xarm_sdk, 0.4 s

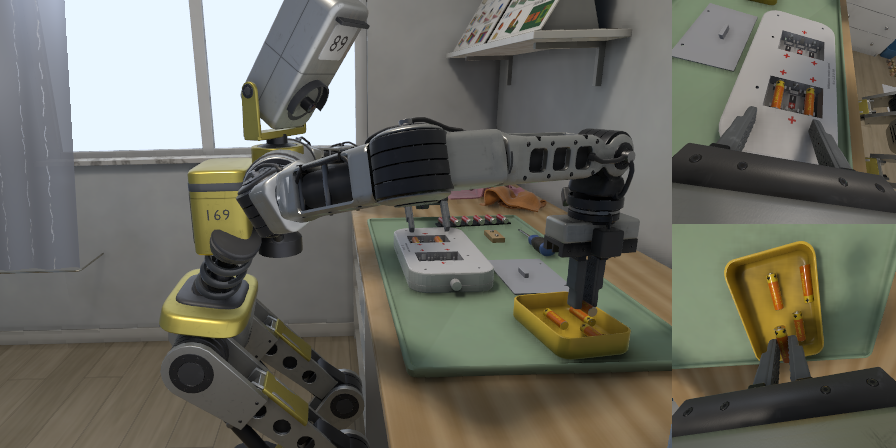R 497 -339 78, -1 0 -100, 99 14 -1, 13. L 367 111 63, 0 -76 -65, -100 0 0, 70. Base. Camera 136 -999 383, 1 96 -27, 100 -2 -2
right.set_servo_cartesian([496.9, -339.2, 77.8, -179.6, 0.0, 97.9])
right.set_gripper_position(101)
left.set_servo_cartesian([366.9, 111.4, 63.3, -179.9, -49.2, -90.3])
left.set_gripper_position(538)
base.move(0.0, 0.0, 0.0)

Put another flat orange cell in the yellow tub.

right.set_servo_cartesian([498.5, -339.6, 73.1, -179.6, 0.2, 97.9])
right.set_gripper_position(0)
left.set_servo_cartesian([366.2, 111.8, 54.5, -179.8, -48.2, -90.5])
base.move(-0.2, 0.0, 0.0)
